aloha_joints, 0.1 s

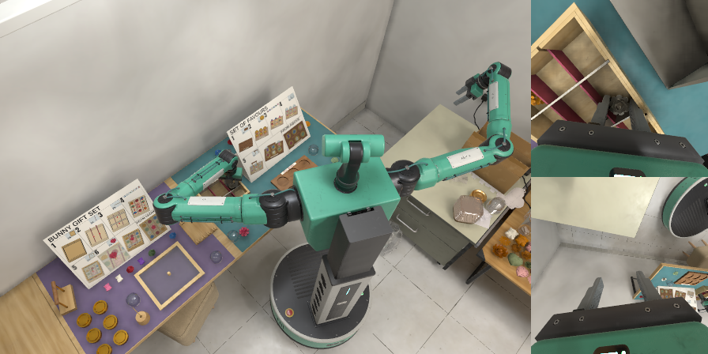R joints 87 89 -73 64 -69 95 106, 475 -751 281, 28 37 -89, -79 61 0, 62. L joints 71 73 -93 122 73 -75 31, 437 364 33, 0 0 -100, -35 -94 0, 36. Torso joints 650. Base. Camera -562 411 1630, 53 -11 -84, -24 -97 -2
[1.232, 1.282, -1.626, 2.127, 1.278, -1.301, 0.534, 0.32, 1.512, 1.553, -1.281, 1.112, -1.206, 1.661, 1.849, 0.56, 0.650, 0.000, 0.000, 0.000]

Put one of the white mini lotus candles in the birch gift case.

[1.232, 1.280, -1.626, 2.127, 1.277, -1.302, 0.536, 0.41, 1.512, 1.553, -1.281, 1.112, -1.206, 1.661, 1.849, 0.56, 0.650, 0.000, 0.000, 0.000]
